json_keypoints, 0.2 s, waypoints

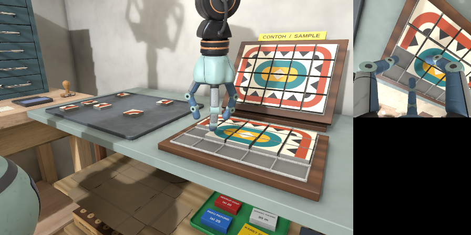R 392 -265 61, 9 4 -99, -1 -100 -5, 64, tips 0 -40 146, 35 20 146, -35 20 146. Base. Camera -68 -480 229, 78 54 -31, 56 -83 -1
{"arm": {"points": [381.3, -270.7, 180.4, 392.7, -223.3, 62.9, 391.9, -307.4, 59.1], "thumb": [0.0, -40.2, 146.2], "index": [34.8, 20.0, 146.5], "middle": [-34.6, 20.0, 146.4]}, "base": [0.0, 0.0, 0.000]}

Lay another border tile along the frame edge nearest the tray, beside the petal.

{"arm": {"points": [384.3, -242.1, 188.4, 392.0, -194.3, 70.6, 397.2, -279.8, 67.4], "thumb": [0.0, -41.0, 146.2], "index": [35.4, 20.5, 146.5], "middle": [-35.2, 20.5, 146.4]}, "base": [-0.1, 0.0, 0.000]}
